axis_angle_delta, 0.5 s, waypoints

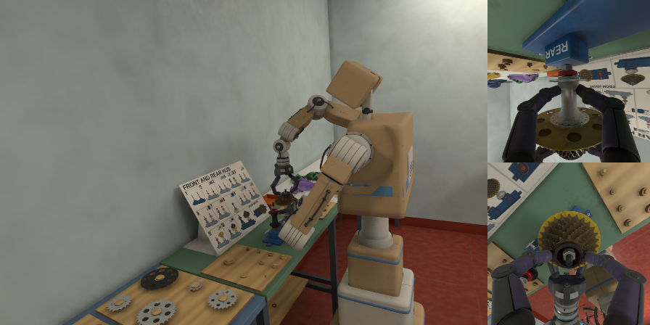R 404 -57 970, 0 0 -100, -66 -75 0, 47, tips 0 -33 130, 0 31 131. L 400 -53 887, 69 -59 -42, 66 76 0, 17, tips 0 17 145, 0 -17 145. Base. Camera -199 1174 1426, 54 -81 -20, -84 -53 -11

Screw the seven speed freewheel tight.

right position: 0.0 0.0 -0.1; rotation: 0.00 0.00 1.00 65.5; gripper: 4.8; index: 0.0 0.0 0.0
left position: 0.0 0.0 0.0; rotation: 0.98 -0.19 0.06 0.2; gripper: 0.3; thumb: 0.0 -2.8 -1.5; index: 0.0 4.0 -2.5
